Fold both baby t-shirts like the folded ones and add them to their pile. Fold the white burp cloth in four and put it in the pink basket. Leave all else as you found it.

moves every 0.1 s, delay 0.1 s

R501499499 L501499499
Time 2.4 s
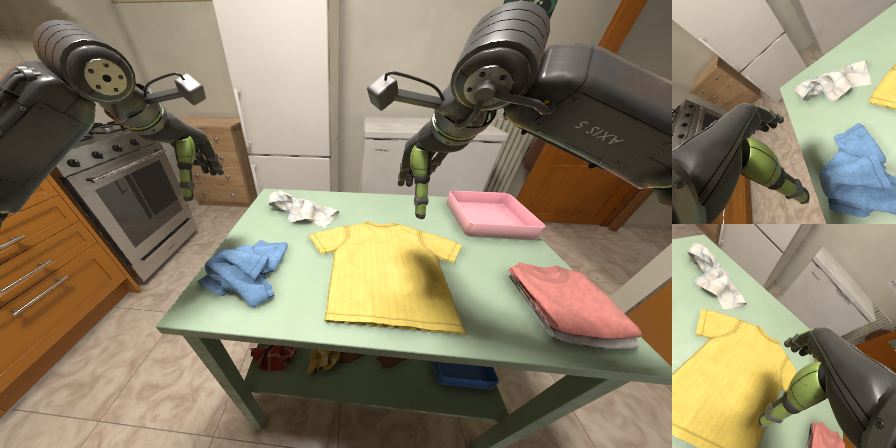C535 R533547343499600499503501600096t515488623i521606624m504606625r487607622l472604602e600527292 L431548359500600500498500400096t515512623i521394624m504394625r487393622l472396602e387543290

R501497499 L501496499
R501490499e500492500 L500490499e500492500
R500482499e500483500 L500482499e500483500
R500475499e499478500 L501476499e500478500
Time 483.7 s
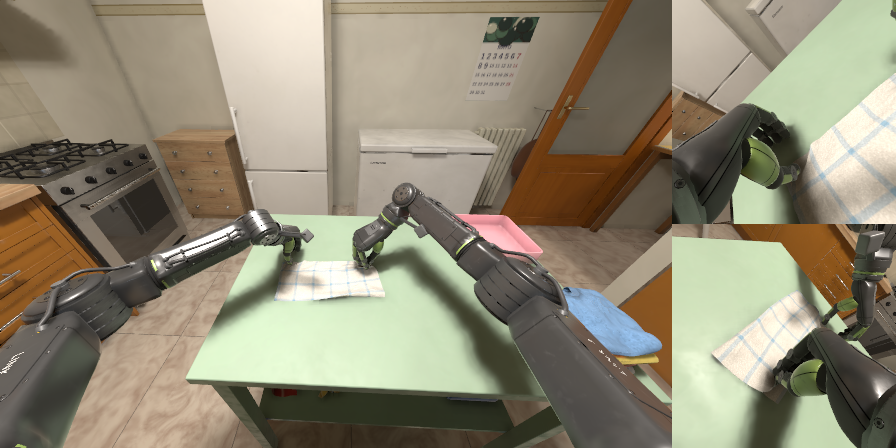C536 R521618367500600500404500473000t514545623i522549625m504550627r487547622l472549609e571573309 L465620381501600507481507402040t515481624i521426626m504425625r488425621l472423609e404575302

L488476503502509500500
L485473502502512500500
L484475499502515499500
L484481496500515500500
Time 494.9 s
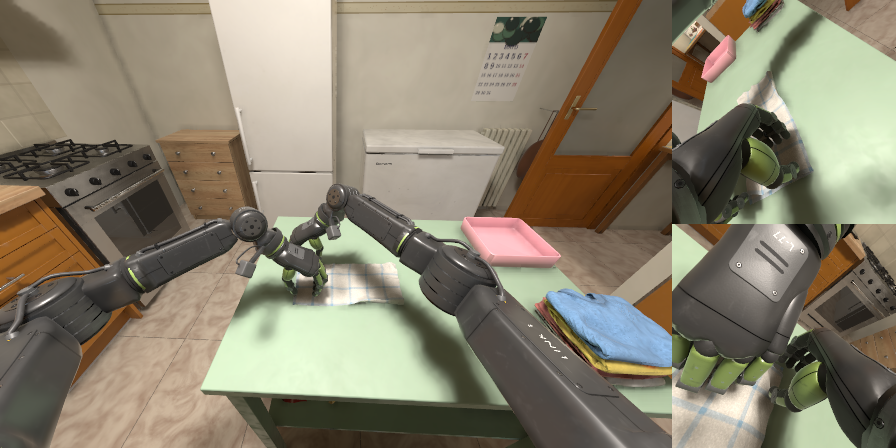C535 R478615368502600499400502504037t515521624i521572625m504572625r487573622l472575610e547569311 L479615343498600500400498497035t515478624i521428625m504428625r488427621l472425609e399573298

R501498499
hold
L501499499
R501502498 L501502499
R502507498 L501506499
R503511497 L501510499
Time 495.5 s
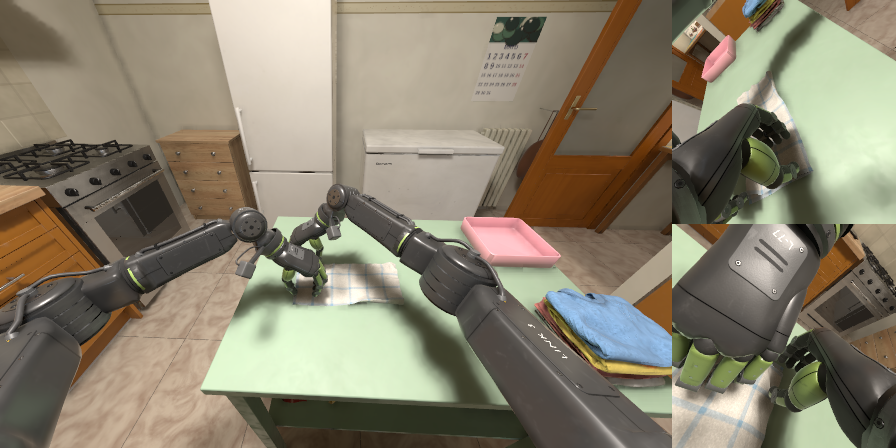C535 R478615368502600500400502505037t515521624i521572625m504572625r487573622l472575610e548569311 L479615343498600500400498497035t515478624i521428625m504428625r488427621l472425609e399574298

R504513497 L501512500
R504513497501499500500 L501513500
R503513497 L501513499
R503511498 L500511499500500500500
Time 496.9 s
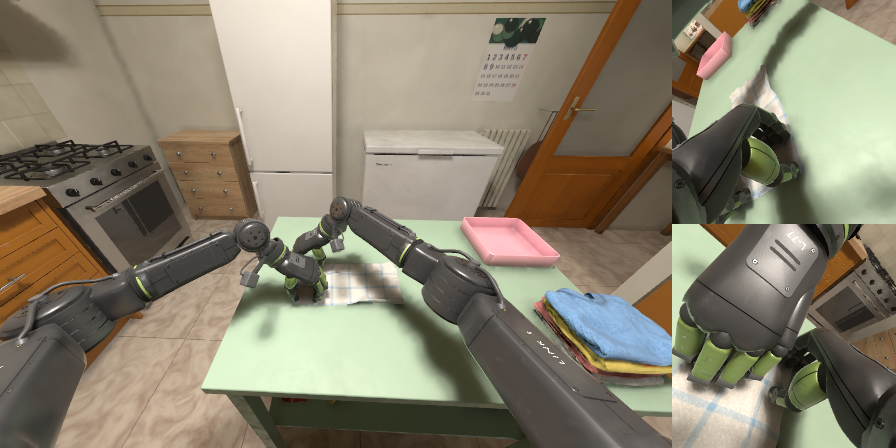C535 R479622368501600501400501504036t515521624i521572625m504572625r487573622l472575610e549574311 L479622344499600500400499497035t515478625i521428626m504428625r488427621l472425609e399577298

Ri500501501m499502501 L500502499
R502504498499500499500 Li500497500
hold
Lm501499501
Lt500501499
Rt500505500i500494500m500496500r500495500l500496500 Lt500494499i500504500m500504500r500505500l500505500
Rm500495500 L500503499t500494500m500505500
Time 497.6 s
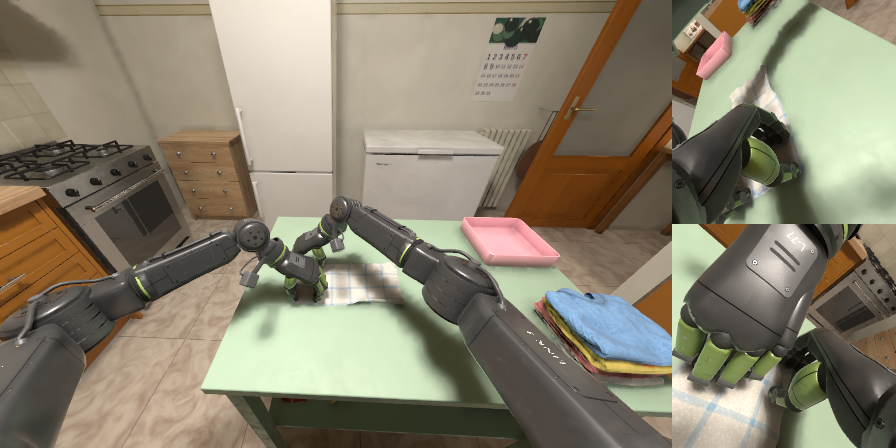C535 R479622368501600500400501504036t515521624i521572626m504572625r487573622l472575610e549574311 L479622344499600500400499497036t515478625i521427625m504428625r488427621l472425609e399577298

Ri500493500m500495500r500495500 Lt500496500i500505500r500505500l500505500
R503504499t500504500i500493499m500495500r500495500l500495500 Lt500497500i500505500m500505500r500505500l500505500
R503504499500500499500t500504500i500493499m500495500r500495500 Lt500496500i500505500m500505500r500505500l500505500
Rt500504500i500493500m500495500r500495500l500495499 Li500505500m500505500r500505500l500505500
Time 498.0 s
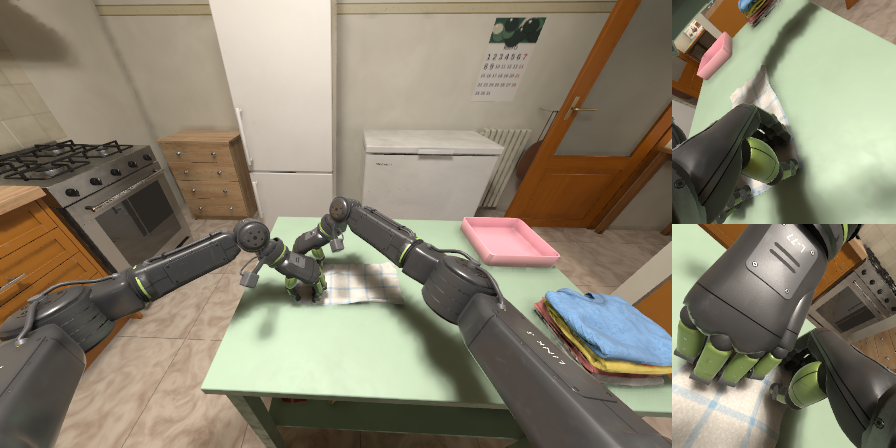C535 R479622368501600500400501504026t515526624i521566626m504567625r487567622l472570610e549574311 L479622344499600500400499497026t515474624i521432625m504433625r488433621l472431609e399577298

Rt500504500m500495500r500495500l500494499 Lt500496500i500505500m500505500r500505500l500505500
Rt500505500i500495500m500495500r500495500l500494500 Lt500495500i500505500m500505500r500505500l500505500
Rt500505500i500493499m500495500r500495500 Li500505500m500505500r500505500l501505500
Rt500505500i500492499m500495500r500495500l500495500 Lt500495500i500505500m500505500r500505500l501505500
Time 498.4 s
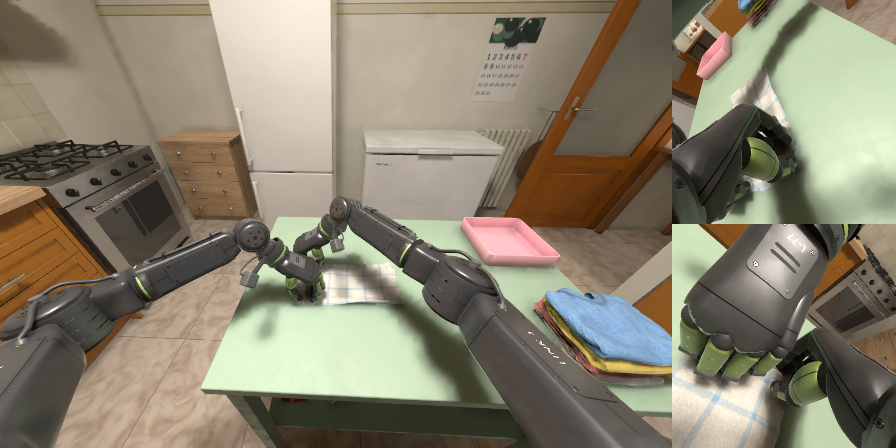C535 R479622368501600501400501504016t515530625i521561626m504561625r487560622l472563609e549574311 L479622344499600500400499497017t515470625i521437625m504438625r488439622l472437609e399577298

Rt499505500m500495500r500495500l500494500 Lt500495500i500505500m500505500r500505500l500505500
Rt499506500i500495500m500495500r500495500l500494500 Lt500495500i500505500m500505500r500505500l500505500
Rt500506500i500495500m500495500r500495500l501495500 Lt500494500i500505500m500505500r500505500l500505500
Rt500507500i500494500m500494500r500495500l501494500 Lt500493500i500506500m500506500r500505500l500505500
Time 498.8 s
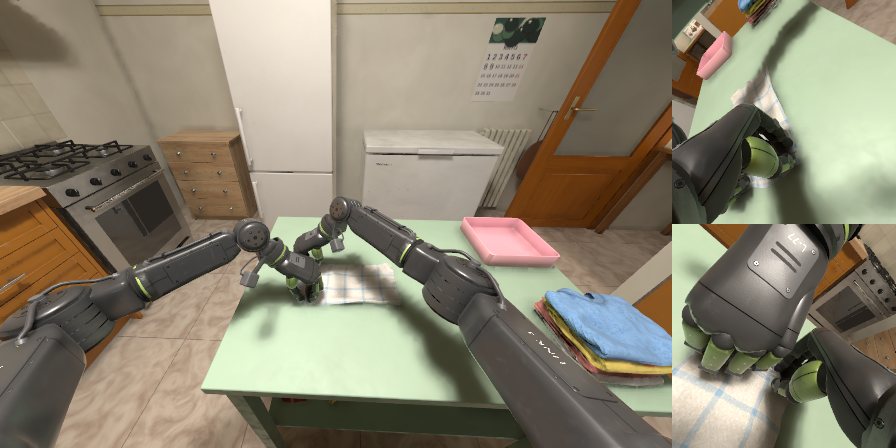C535 R479622368501600501400501504006t515534625i521555626m504555625r487554622l472557609e549574311 L479622344499600500400499497007t515465625i521443626m504444626r488445622l472444609e399577298

Rt500508499i500493498m500494499r500494500l500494500 Lt500493500i500506500m500506500r500505500l500505500
R502504499t500506498i500496499m501498499l500495500 Lt500491499i500507499m500506500r500505500l500505500
Rt502522492i499489496m501494497 Lt500494498i500503499m500502499
Rt504537483i498481492m501490495 Lt502478492i499511496m500506497
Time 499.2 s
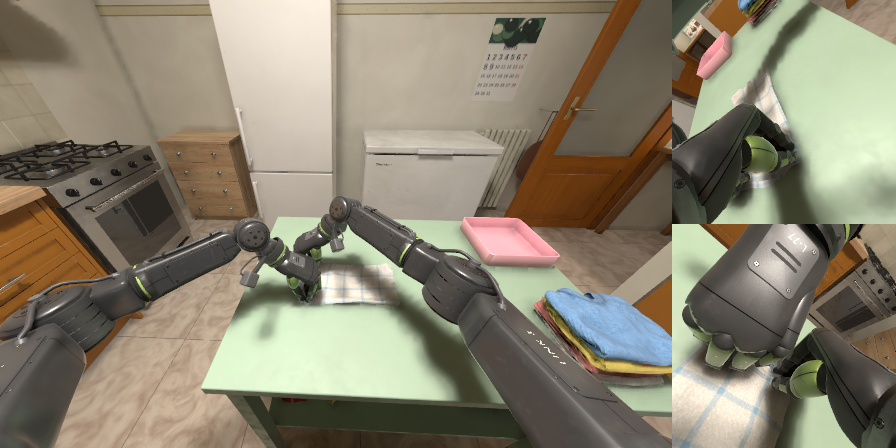C535 R479622368501600501400501504000t515535626i521550626m503551626r487548622l472550610e549574311 L479622344499600501400499497000t515462626i521448626m504449626r488451622l472450609e399577299

Rt506546474i497475487m501487493 Lt504463482i498519491m501510494
R501503499 Lt506453474i498524488m501513493
hold
Rt506544475 Li497523488
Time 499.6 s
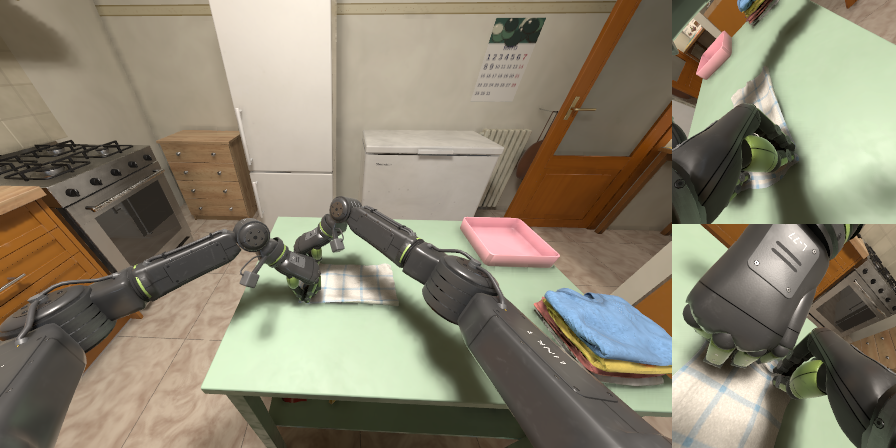C535 R479622368502600501400502504000t515538625i521550626m506550626r487547622l472549609e549574311 L479622344499600500400499497000t514460625i522450626m505449626r488453622l472452609e399577298

hold
hold
R502501499499500500500 L501501499
R502497499 L501497498
R503492499 L503492499
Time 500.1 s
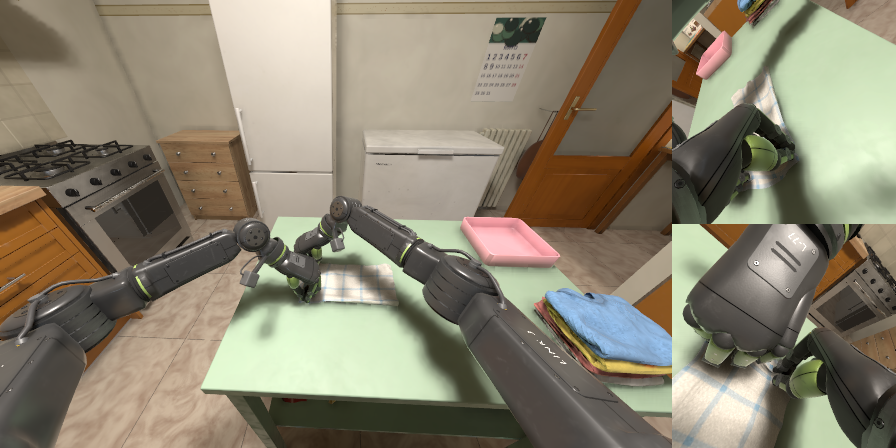C535 R480622368501600500400501504000t516538625i522551626m507551626r487547622l472549609e550573311 L479622344498600500400498497000t514459625i521449626m505449626r488453622l472452609e399577298

R505486499 L505485499t507457475
R508482499 L508482498499500501500
R510482498 L509482498
R511484498 L511485499500500500500
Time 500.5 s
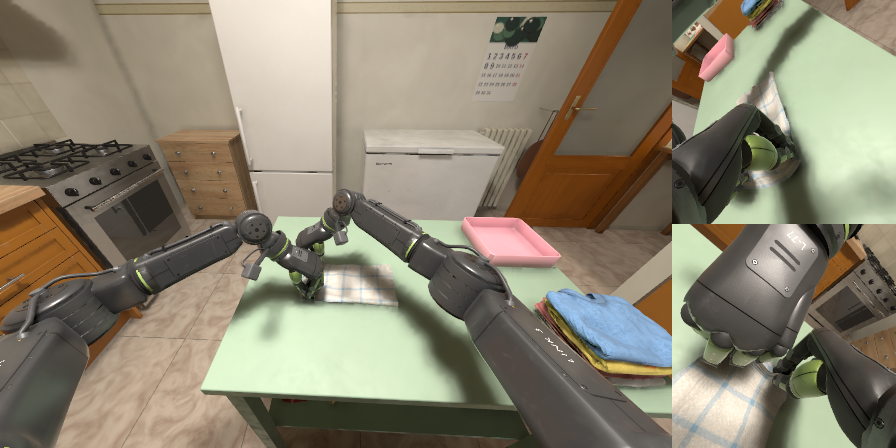C535 R482617368502600500400502504000t516538625i522550626m507551626r487547622l472549609e552572311 L482616343498600499400498497000t514457625i521451625m505448626r488453622l472452609e400575299

R512485499 L512486499
R511488499 L511488499
R510491499 L509491499
R506495499 L507494499
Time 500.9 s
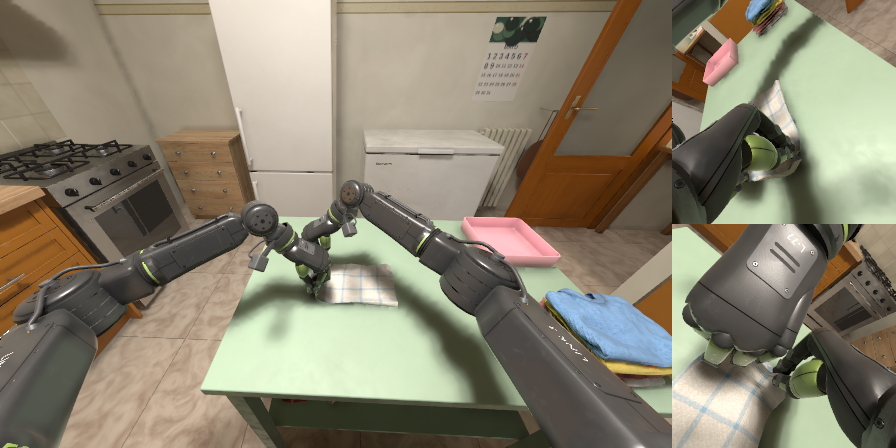C535 R486612367502600500400502504000t516538625i522550626m507551626r487547622l472549609e556570312 L486611343498600499400498497000t514457625i521451625m505448626r488453622l472452609e403573302

R503497499
hold
hold
hold
hold
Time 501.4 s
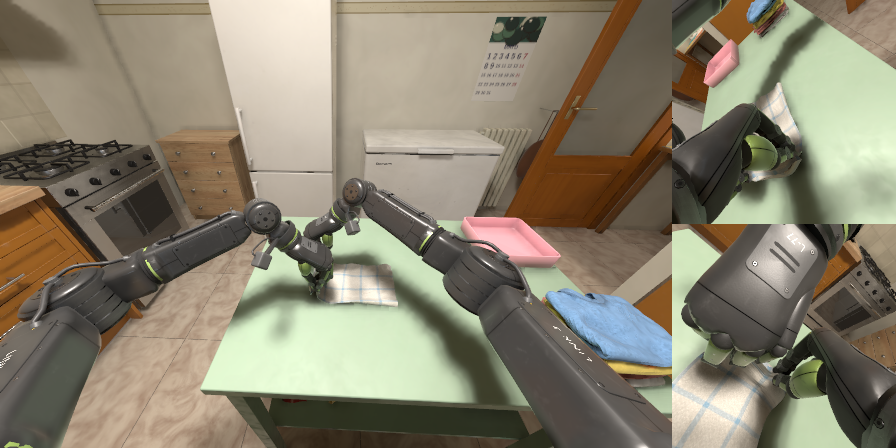C535 R487611367502600500400502504000t516538625i522550626m507551626r487547622l472549609e558569312 L487610343498600499400498497000t514457625i521451625m505448626r488453622l472452609e404572302

R504496498 L504496499
R509493498 L508493499
R515489499500501499500 L514489499
R519487499 L519487499501500500500
R522489498 L522489498
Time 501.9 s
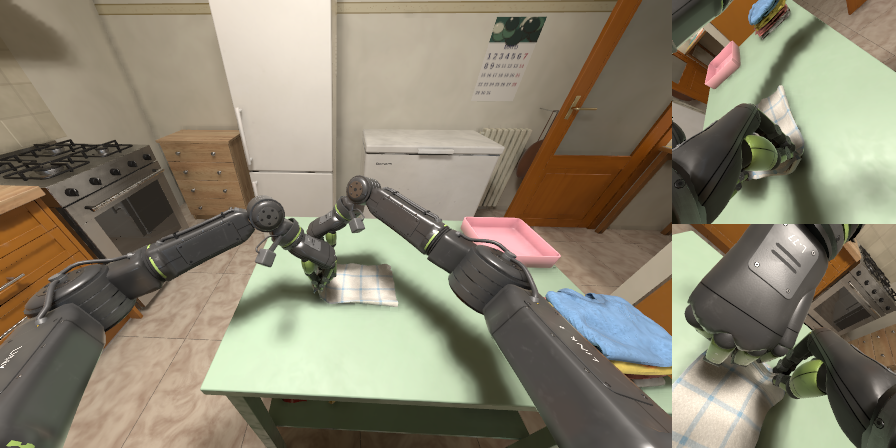C535 R490608367502600500400502504000t516539625i522551626m507551626r487547622l472549609e561569311 L490608343498600499400498497000t514457625i521451625m505448626r488453622l472452609e406571304

R523493498 L522493498
R523496499e517498498 L523496499e516494508
R523498499 L523498499e517497508
R524499499 L523499498e519499508
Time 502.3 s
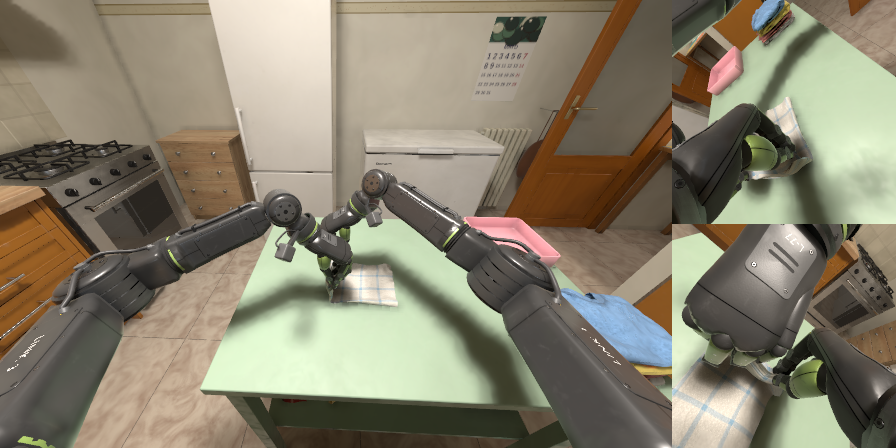C535 R500605367502600500400502505000t516539625i522551626m507551626r487547622l472549609e568568311 L499605343498600500400498497000t514457625i521451625m505448626r488453622l472452609e413569308

R524500498 L523500498
R523501498 L523501499
R522504499 L522504498
R522507499 L520507498
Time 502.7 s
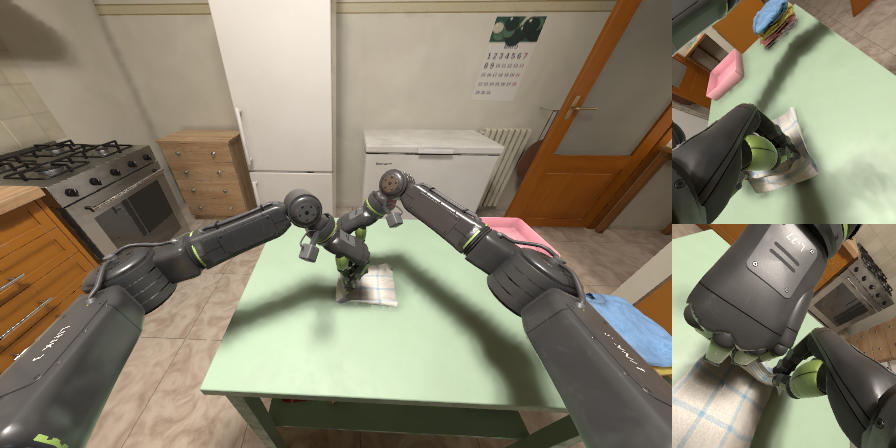C535 R510606367502600500400502505000t516539625i522551626m507551626r487547622l472549609e576568309 L509605343498600500400498497000t514457625i521451625m505448626r488453622l472452609e421569311

R520510498 L518511499
R518513498 L517513499
R517515499 L517514498
R516515499 L515515498
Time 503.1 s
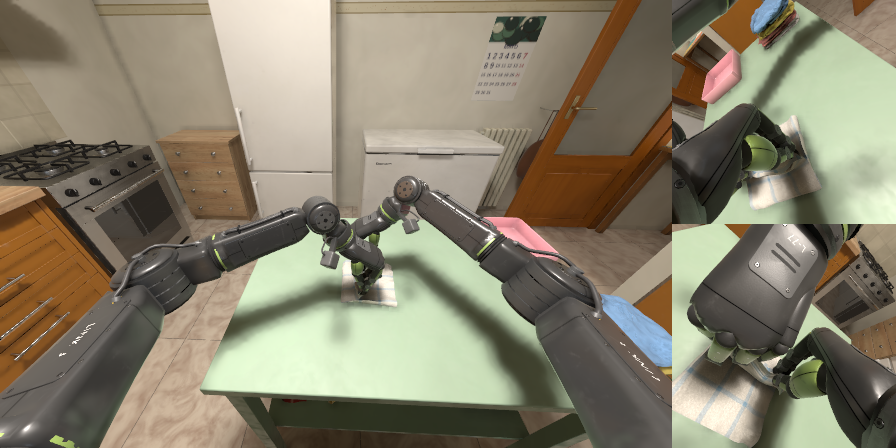C535 R518610367502600500400502505000t516539625i522551626m507551626r487547622l472549609e581571306 L517610343498600500400498497000t514457625i521451625m505448626r488453622l472452609e427571312

R514516499 L513517499
R510514499 L510514499
R507511499 L507510498
L502505499
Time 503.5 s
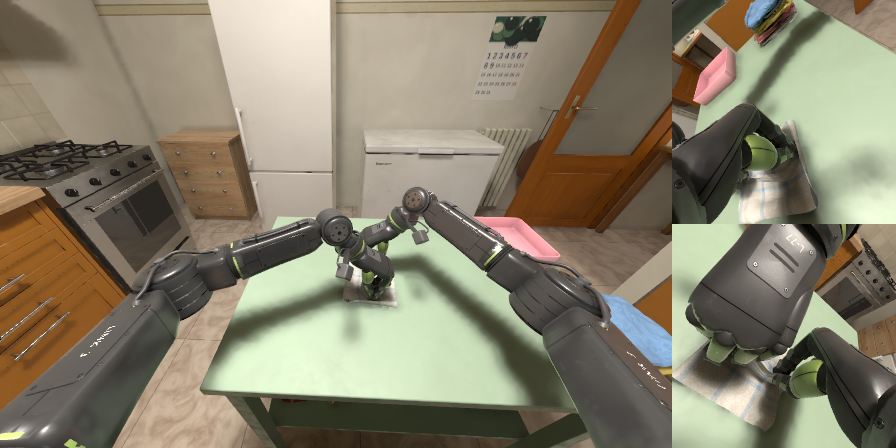C535 R524617367502600500400502505000t516539625i522551626m507551626r487547622l472549609e584575304 L523617342498600500400498497000t514457625i521451625m505448626r488453622l472452609e433575312

R500500499
hold
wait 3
R499499499 L498499499
R498499499
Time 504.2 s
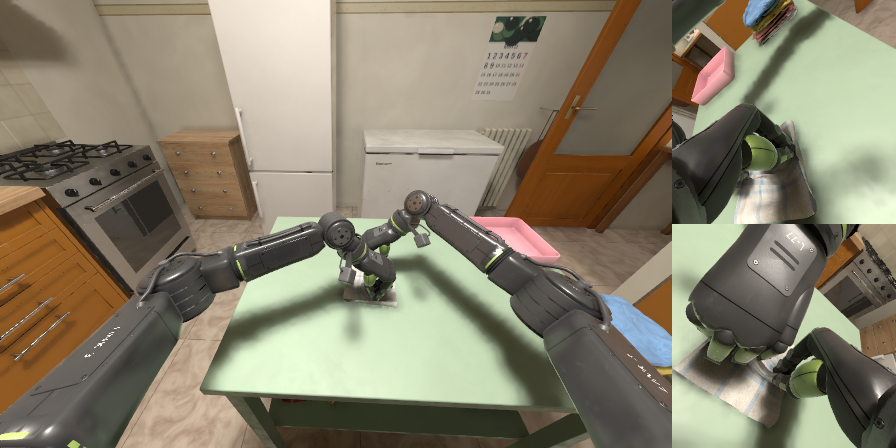C535 R525619367502600500400502505000t516539625i522551626m507551626r487547622l472549609e584576304 L524619343498600500400498497000t514457625i521451625m505448626r488453622l472452609e433576312

hold
hold
hold
R500499498500501500500 L499500498501502499500
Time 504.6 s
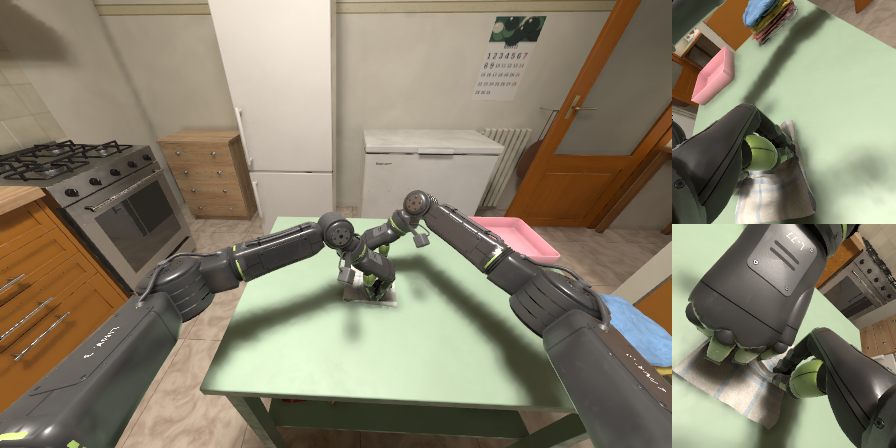C535 R525619367502600500400502505000t516539625i522551626m507551626r487547622l472549609e584576304 L523619343498600500400498497000t514457625i521451625m505448626r488453622l472452609e433576312

R501499497 L499500496501504499500
R501499496500502499500 L499499495500504499500
R501499496 L499499495500504499500
R500500497500501500500 L498499496500503499500
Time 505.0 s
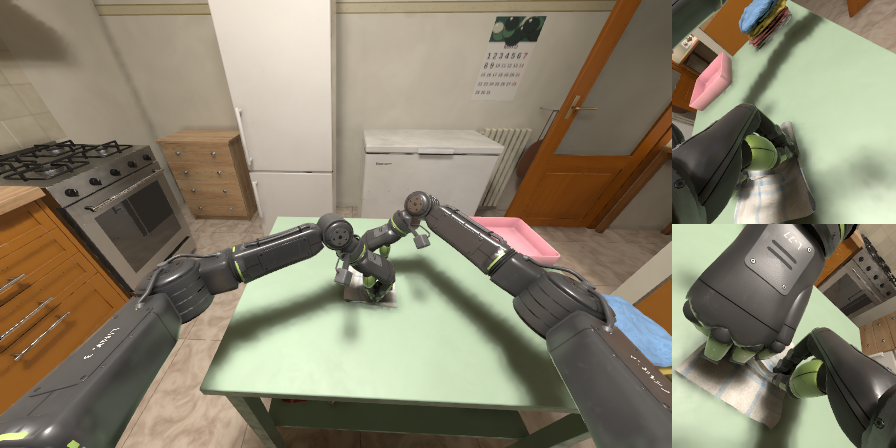C535 R525619366503600499400503507000t516539625i522551626m507551626r487547622l472549609e585576303 L523619341499600500400499502000t514456624i521452625m505448626r488453622l472452609e433576312

hold
L499499499
hold
Rt505542476i497476488 Lt507461476l500499500
R501499499501501499500t503530485i498486494m498494496r500506501l499506501 L500499499500500499500t505474485i499509495m499507495r499494500l498494501
R502500499t500504496i499506499m498509499r499518502l498515501 L501500499500500498500t503500497i500492500m499491499r500487501l498484501
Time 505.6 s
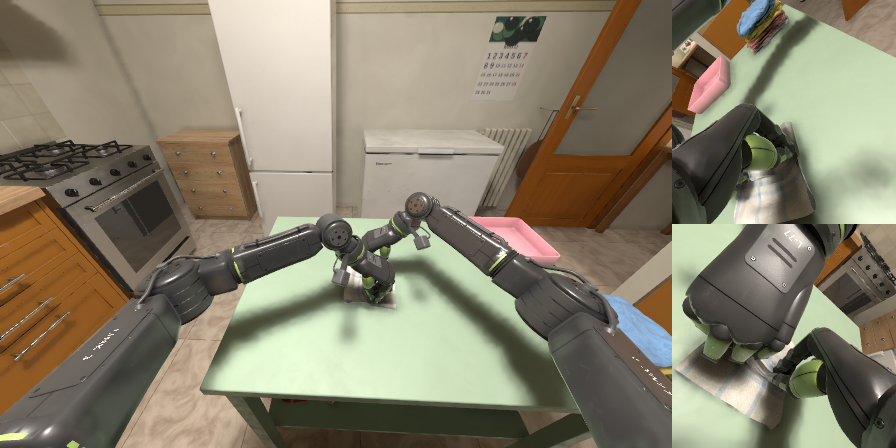C535 R525619366502600499400503507000t516539625i522551626m507551626r487547622l472549609e586576303 L523619341500600500400500504000t513456624i521452625m505448626r488453622l472451609e432577312

R503500499500501498500t499484500i499519500m498518500r500520500l499522500 L503500499500501497500t502521501i500482501m500486500r500478500l500478500
R505499499t500480500i499520500m498515499r500518499l501519499 L505499498t502527501i500478501m501482499r500483500
R507498498500500498500t500479501i499519499m499515499e504495499 L507499498500500498500i499483500r501491499
R509499498t500491500i500509499m499507500r500507499l501506499 L509499498500500497500t500510500r500494499l501494499
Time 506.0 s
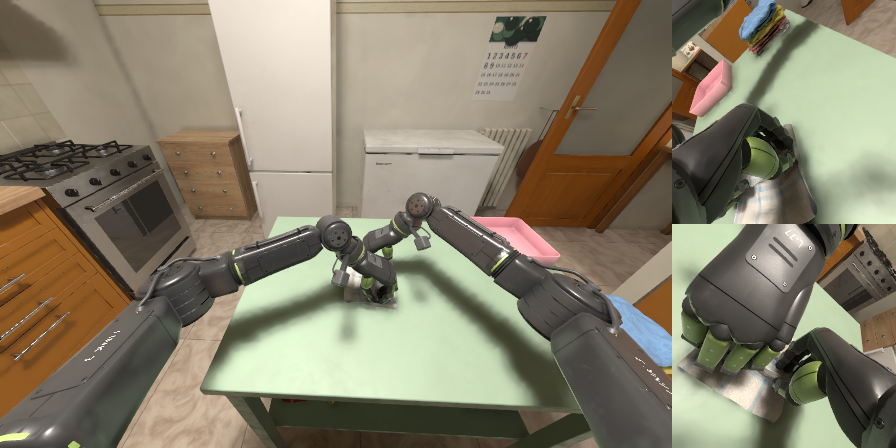C535 R527619366505600500400505509022t515529624i521565626m505566626r487566622l471569610e587576303 L525619341503600500400503505019t515469624i522436626m504434626r487433622l471431610e433578312

R510499498500501499500t500498500i500503499 L511499498500501497500m500498500e507500501
R512499498500501499500t500501500i500499500 L513499498500501498500
R514498497 L513498498t500499500
R514498497t500501500i500499501 L514499497
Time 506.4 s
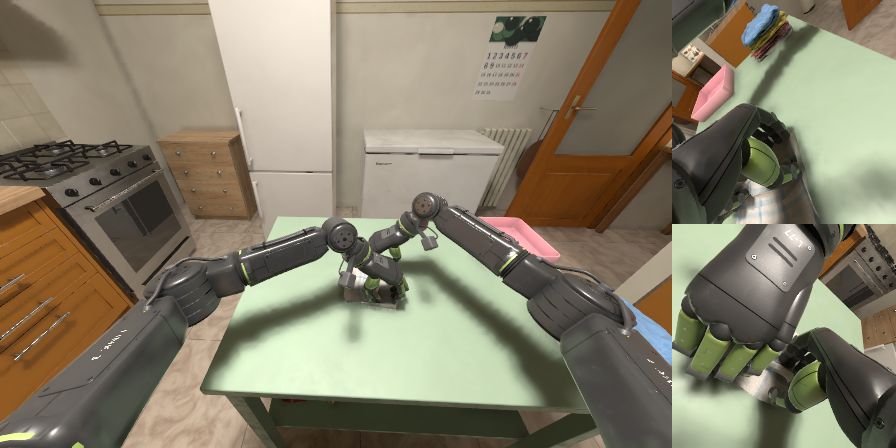C535 R532619365506600500401507510038t515520624i521574625m504573625r487573621l472575609e590575301 L530619340507600500400507506037t515480624i521428625m504427625r487428621l472425609e436578312

R515499497 L514499497
R514499498500500499500 L514499498
R514499498 L514498498
R513498498 L513498498
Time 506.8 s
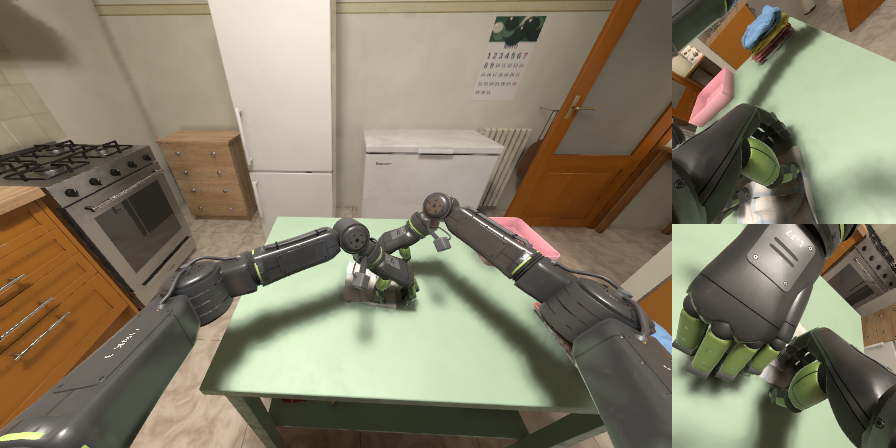C535 R538619365507600500401507509037t515521624i521573626m504573626r487573621l472575609e594575299 L536619340507600500400507506036t515479624i521428625m504427625r487427621l472425609e441578312

R512498497 L512498498
R512498498 L512498498
R511496498 L511496498
R510493498 L509493498
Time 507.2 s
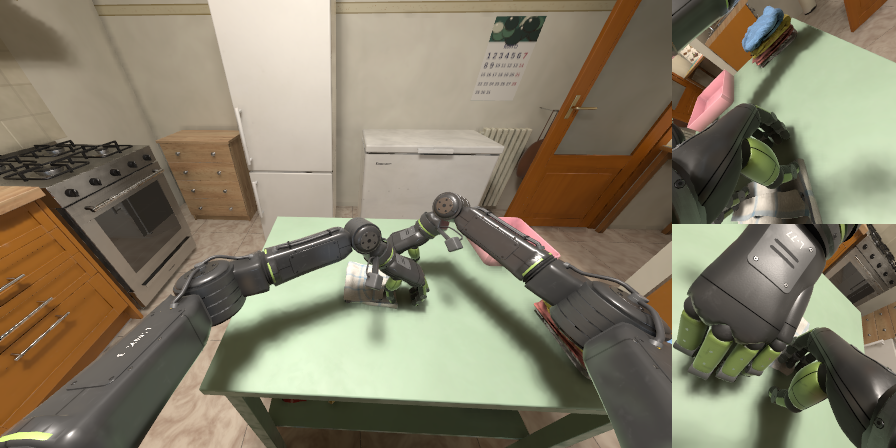C535 R544619364507600500401507510037t515521624i521573626m504573626r487573621l472575609e596575297 L542619339507600500400507506036t515479624i521428625m504427625r487427621l472425609e447578313

R508487498 L507486496
R506481498 L504479494500499499500
R504478498 L496471490500496499500
R504478499e503488501 L487466487500493500500e481481504
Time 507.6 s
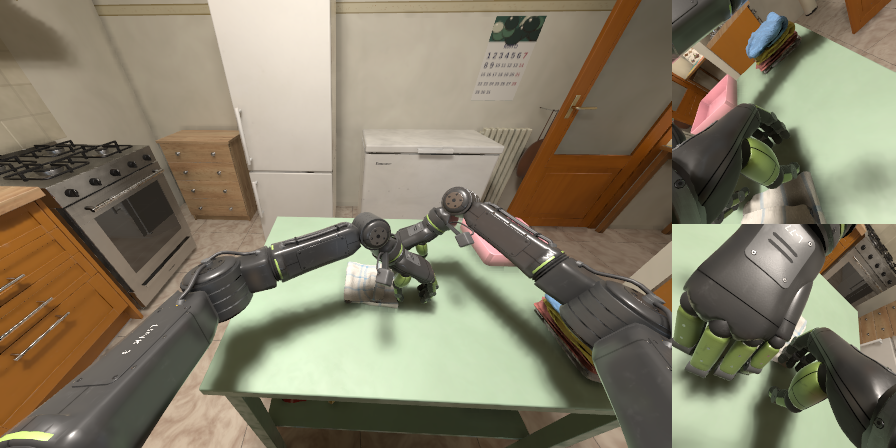C535 R548614364507600500401507510037t515521624i521573626m504573626r487573621l472575609e598573297 L545614338507600500400507505036t515479624i521428625m504427625r487427621l472425609e449575313

R502482499 L476467486500491500500e471480504
R502487499 L467474486500489500500
R500492499 L463482489500487500500
R500493499500500501500 L462487493500485500500
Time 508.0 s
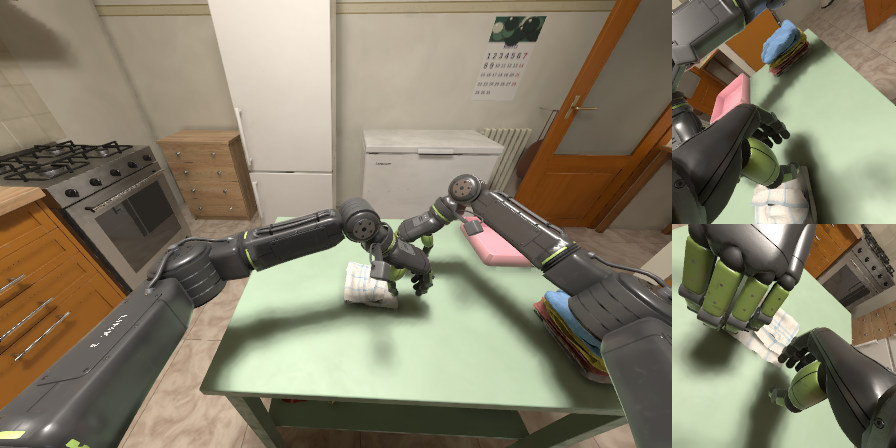C535 R550608364507600500401507509037t515521624i521573626m504573626r487573621l472575609e599569297 L536601333507600501401507492036t515479624i521428625m504427625r487427621l472425609e437568315

R499494499 L462490495499484500500
R500495499501501501500 L461492495499484500500
R499495499 L461493495500484500500
R499495499500500501500 L460494495500483500500
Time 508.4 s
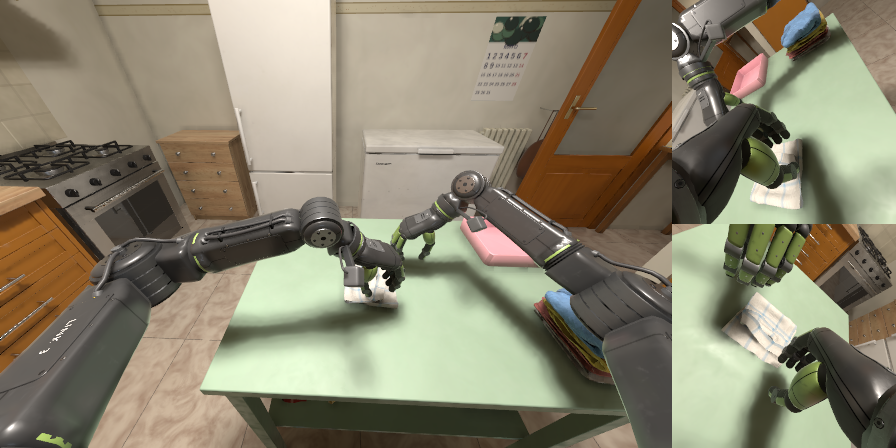C535 R550605364506600500401506510037t515521624i521573626m504573626r487573621l472575609e600568297 L520597330507600502405508470036t515479624i521428625m504427625r487427621l472425609e421566311

R499495499500500501500 L459494496500483500500
R499496499 L458495496500484500500e466495483
R500496499500501501500 L457495496500484500500e464495480
L456496496500484500500e466495478
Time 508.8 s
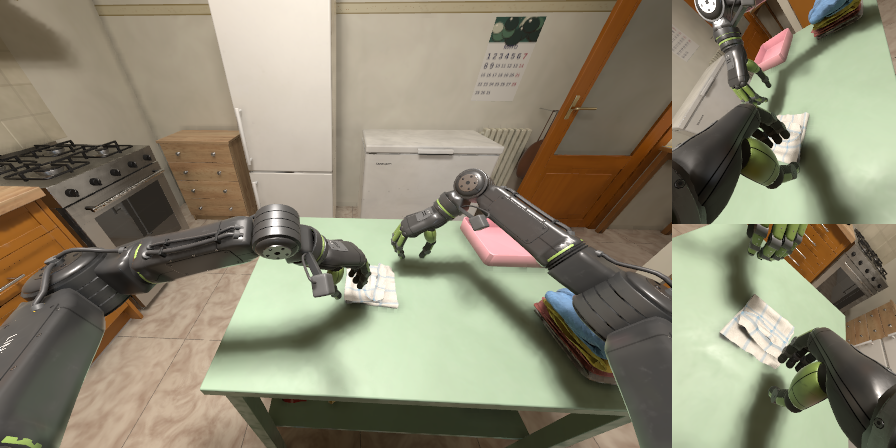C535 R550604364505600500401505510037t515521624i521573626m504573626r487573621l472575609e601568296 L503595329507600505416508447036t515479624i521428625m504427625r487427621l472425609e405565305

R500498499500500501500 L456497497500484500500e465496475
R499498499 L456497497500484500500
R499497499500500501500 L456497497500485500500
L457499497500486500500
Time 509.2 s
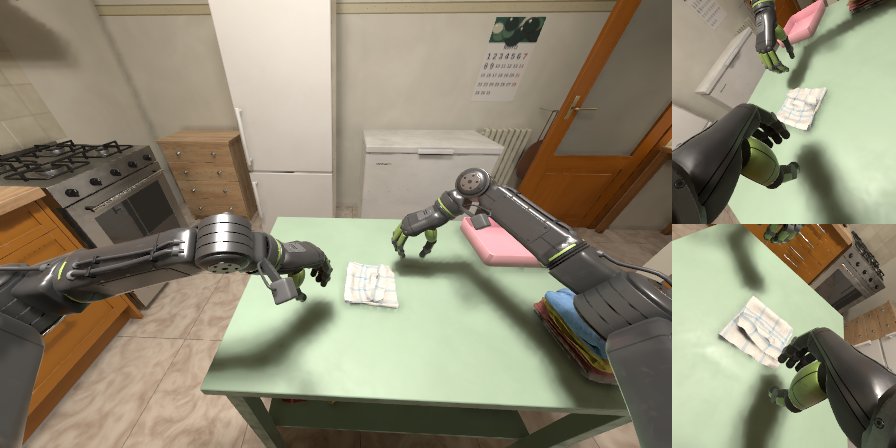C535 R550603364503600500401503511037t515521624i521573626m504573626r487573621l472575609e601568296 L484593328506600507431509428036t515479624i521428625m504427625r487427621l472425609e390563294

L465499498500488500500
R500498499501500501500 L475499499500492500500
L487499499499496501500
R501499499
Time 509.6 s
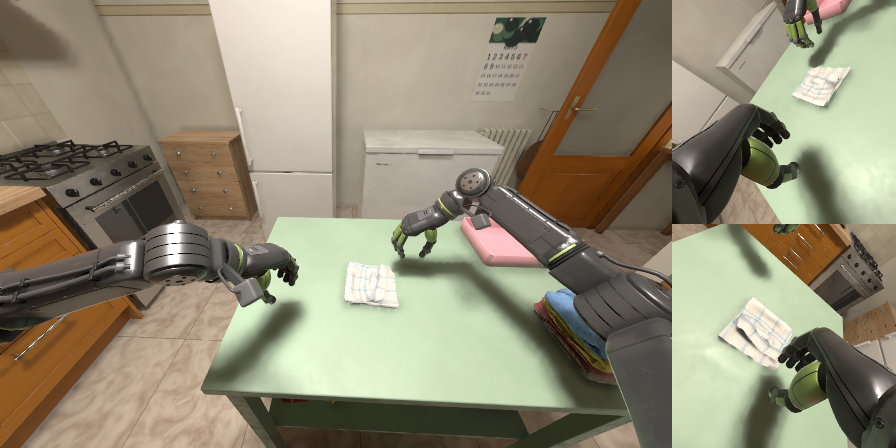C535 R550603364502600500401502511037t515521624i521573626m504573626r487573621l472575609e601568296 L469593327506600508445510417036t515479624i521428625m504427625r487427621l472425609e381562283

L501499499500500500500
hold
R500499499 L500499499
R499499499t500505500i500495500m500495500r501495500l501496500
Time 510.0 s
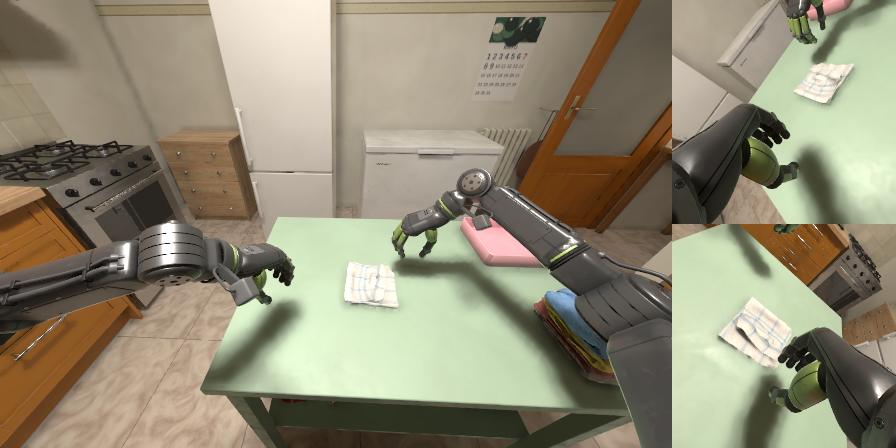C535 R550603364502600501401502511037t515521624i521573626m504573626r487573621l472575609e601569296 L468593327505600507445509417036t515479624i521428625m504427625r487427621l472425609e380562282

R492499498t500509499i500494499m501497499
R483499496500501500500t500504500i500496500m500496500r500496500
R473500494t501512497i500492498m500496499
R466501492t500498500i501500500m500501500
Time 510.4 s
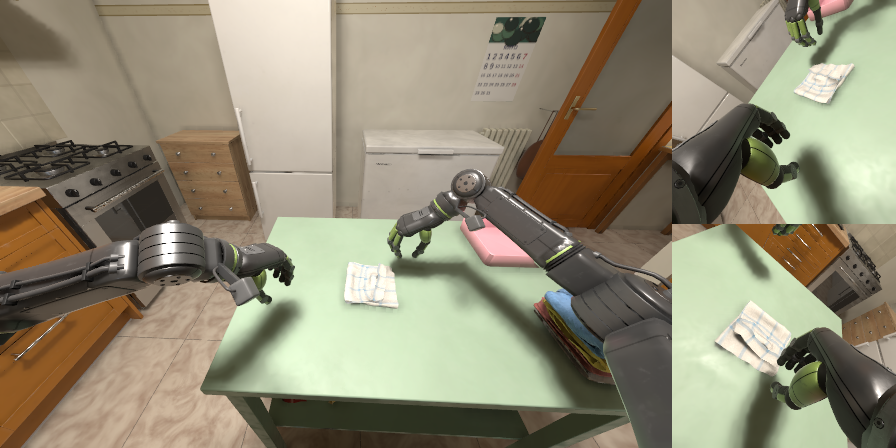C535 R545603363502600501401502512026t515527624i521567625m504569625r488569621l473571609e600569297 L468593327505600507445509417036t515479624i521428625m504427625r487427621l472425609e380562282

R463502492i500501500m501500500
R463503491499500500500t499494502i500504501m500501501
R463504491e487501508
R464506491
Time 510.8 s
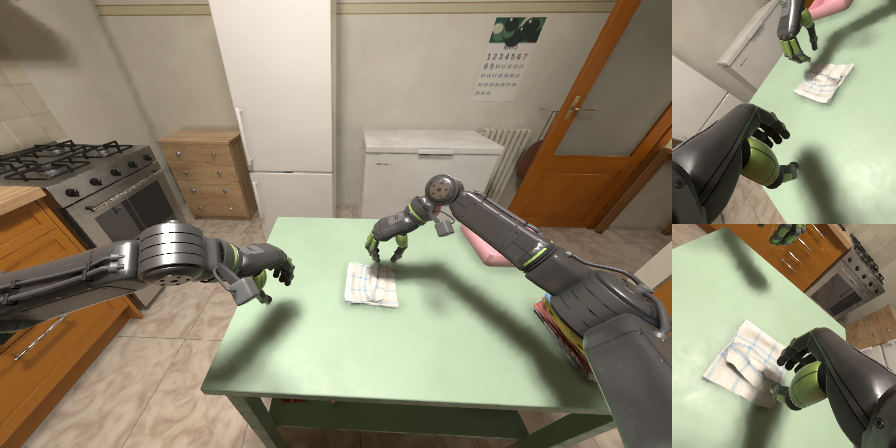C535 R530605360502600499401502512027t515526624i521567625m504568625r487569621l473571609e596571300 L468593327505600507445509417036t515479624i521428625m504427625r487427621l472425609e380562282

R467511492
R471517492
R479518494
R487514496
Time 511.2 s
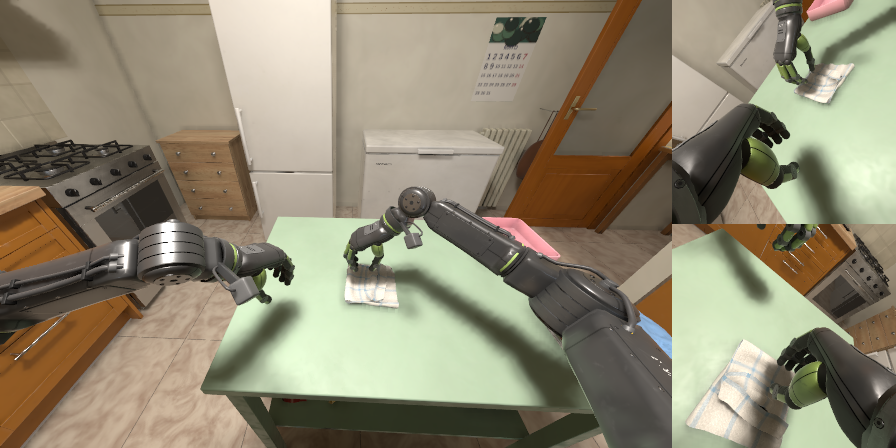C535 R516610357502600499401503512027t515526625i521568625m504568626r487569621l473571609e590573302 L468593327505600507445509417036t515479624i521428625m504427625r487427621l472425609e380562282

R494508497
hold
hold
hold
hold
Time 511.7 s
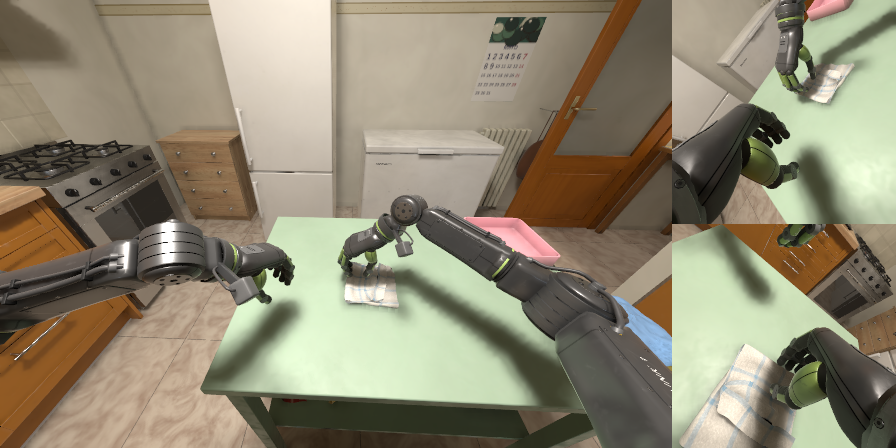C535 R513614356502600500401502512027t515526625i521568625m504568626r487569621l473571609e589575303 L468593327505600507445509417036t515479624i521428625m504427625r487427621l472425609e380562282

hold
hold
R502499499
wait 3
R500501499
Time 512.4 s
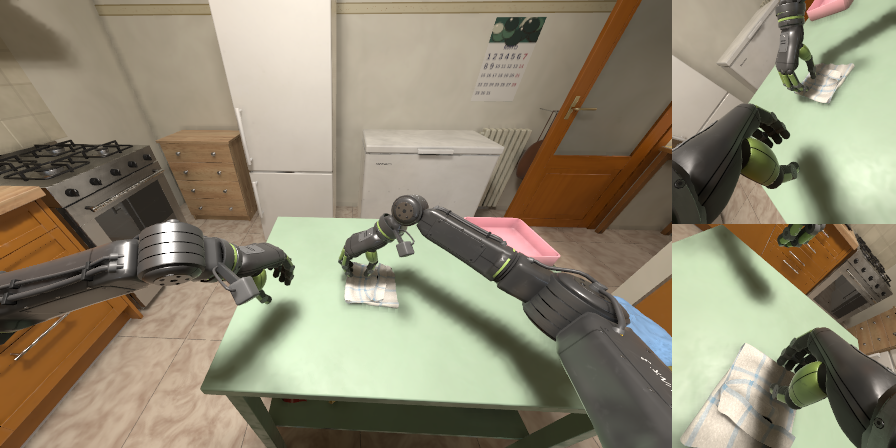C535 R514614356502600500401502512027t515526625i521568625m504568626r487569621l473571609e589575302 L468593327505600507445509417036t515479624i521428625m504427625r487427621l472425609e380562282

R500504499
R500508499
R500511499
R500512499
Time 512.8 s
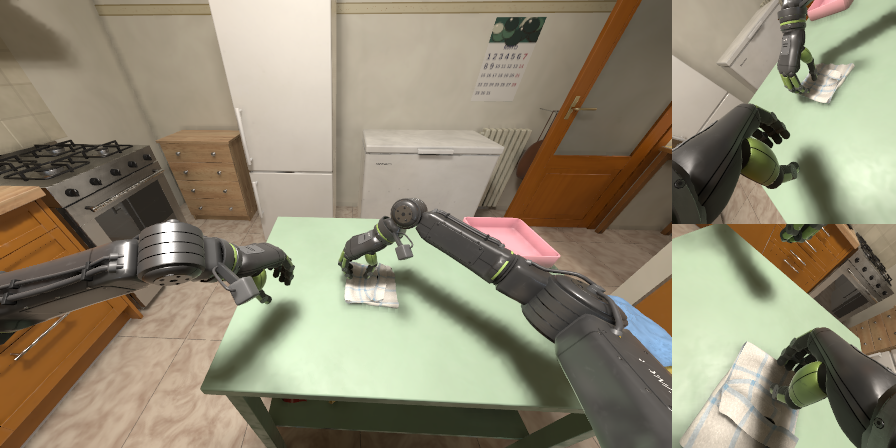C535 R514616356502600499401502512027t515526625i521568625m504568626r487569621l473571609e589576302 L468593327505600507445509417036t515479624i521428625m504427625r487427621l472425609e380562282

R500512499
R500513499500501501500
R500513498
R500511499
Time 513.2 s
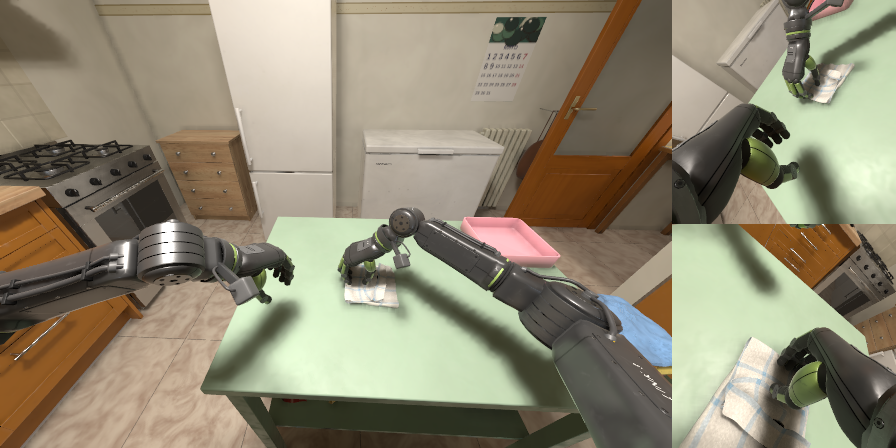C535 R513622356501600499401501513027t515526625i521568625m504568626r487569621l473571609e588579301 L468593327505600507445509417036t515479624i521428625m504427625r487427621l472425609e380562282

R501511498
R501510499500499499500
R502508499m500501500
R502506499
